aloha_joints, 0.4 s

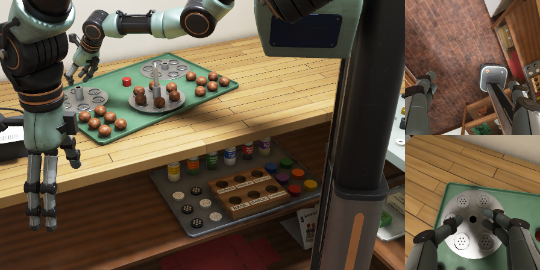R joints 34 17 49 2 -55 114, 680 -453 942, 45 -26 -85, -50 -87 -1, 34, tips 0 -26 146, 12 25 147, -12 25 147. L joints -33 138 119 116 -39 122, 420 367 1152, 0 0 -100, 0 -100 0, 126, tips 0 75 145, 12 -74 147, -12 -74 147. Torso joints 894. Base. Camera 143 951 1620, 8 -85 -52, -100 -9 -1
[-0.577, 2.406, 2.085, 2.023, -0.674, 2.126, 1.00, 0.000, 0.075, 0.145, 0.012, -0.074, 0.147, -0.012, -0.074, 0.147, 0.585, 0.288, 0.864, 0.033, -0.952, 1.987, 0.27, 0.000, -0.026, 0.146, 0.012, 0.025, 0.147, -0.012, 0.025, 0.147, 0.894, 0.000, 0.000, 0.000]

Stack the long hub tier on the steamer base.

[-0.579, 2.407, 2.082, 2.027, -0.673, 2.122, 1.00, 0.000, 0.075, 0.145, 0.012, -0.074, 0.147, -0.012, -0.074, 0.147, 0.591, 0.279, 0.827, 0.010, -0.914, 1.996, 0.27, 0.000, -0.025, 0.146, 0.012, 0.025, 0.147, -0.012, 0.025, 0.146, 0.894, 0.000, 0.000, 0.000]
